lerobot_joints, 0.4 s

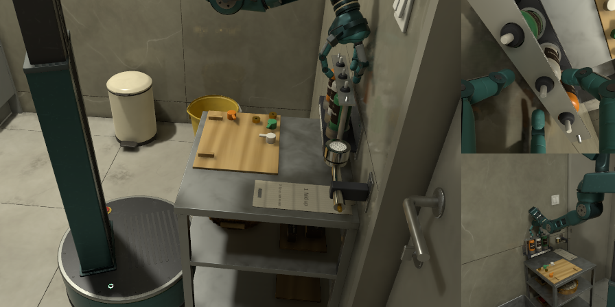R joints 23 55 56 -34 -82 -123, 626 -296 235, 10 -5 -99, -14 99 -6, 65, tips 0 -41 152, 35 20 152, -35 20 152. Torso joints 736. Base. Camera 53 -1251 773, 21 77 -60, 97 -26 1
{"j1.pos": 22.8, "j2.pos": 54.6, "j3.pos": 55.8, "j4.pos": -34.0, "j5.pos": -82.3, "j6.pos": -123.2, "grip.pos": 44, "thumb_x.pos": 0.0, "thumb_y.pos": -40.6, "thumb_z.pos": 152.1, "index_x.pos": 35.1, "index_y.pos": 20.3, "index_z.pos": 152.4, "middle_x.pos": -35.2, "middle_y.pos": 20.3, "middle_z.pos": 152.1, "t1.pos": 736.2, "forward.pos": 0.0, "left.pos": 0.0, "turn_left.pos": 0.0}

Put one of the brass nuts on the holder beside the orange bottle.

{"j1.pos": 22.2, "j2.pos": 35.8, "j3.pos": 91.4, "j4.pos": -34.8, "j5.pos": -86.3, "j6.pos": -124.4, "grip.pos": 44, "thumb_x.pos": 0.0, "thumb_y.pos": -41.3, "thumb_z.pos": 152.2, "index_x.pos": 35.3, "index_y.pos": 20.1, "index_z.pos": 151.8, "middle_x.pos": -35.9, "middle_y.pos": 21.0, "middle_z.pos": 152.3, "t1.pos": 736.2, "forward.pos": 0.0, "left.pos": 0.0, "turn_left.pos": 0.0}
